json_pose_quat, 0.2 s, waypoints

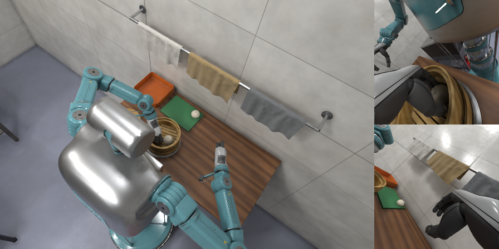R 417 -232 212, 51 29 -81, 70 41 58, 36, tips 15 22 124, 21 72 126, 4 72 126. L 318 97 97, 0 0 -100, 31 95 0, 44, tips 15 -16 124, 21 -75 125, 4 -75 125. Base. Camera -128 -382 1372, 42 27 -87, 62 -79 6
{"right": {"position": [0.417, -0.232, 0.212], "rotation": [0.153, 0.475, 0.824, 0.267], "gripper": 0.036, "thumb": [0.015, 0.022, 0.124], "index": [0.021, 0.072, 0.126], "middle": [0.004, 0.072, 0.126]}, "left": {"position": [0.318, 0.097, 0.097], "rotation": [0.002, -0.157, -0.988, -0.001], "gripper": 0.044, "thumb": [0.015, -0.016, 0.124], "index": [0.021, -0.075, 0.125], "middle": [0.004, -0.075, 0.125]}, "base": [0.000, 0.000, 0.000]}

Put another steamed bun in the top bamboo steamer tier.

{"right": {"position": [0.417, -0.232, 0.213], "gripper": 0.035, "index": [0.021, 0.072, 0.125]}, "left": {"position": [0.318, 0.097, 0.094], "gripper": 0.029, "thumb": [0.015, -0.021, 0.123], "index": [0.020, -0.072, 0.125], "middle": [0.004, -0.074, 0.124]}}
